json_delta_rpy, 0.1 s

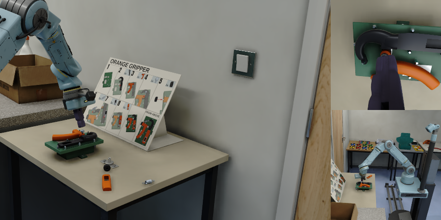R 583 142 103, 8 -33 -94, -97 -25 0, 0. Base. Camera -157 -942 544, 70 66 -28, 70 -71 6

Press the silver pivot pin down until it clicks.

{"arm": {"position": {"x": 1.3, "y": -0.3, "z": -1.4}, "rotation": {"roll": 5.0, "pitch": 1.3, "yaw": -0.1}}}
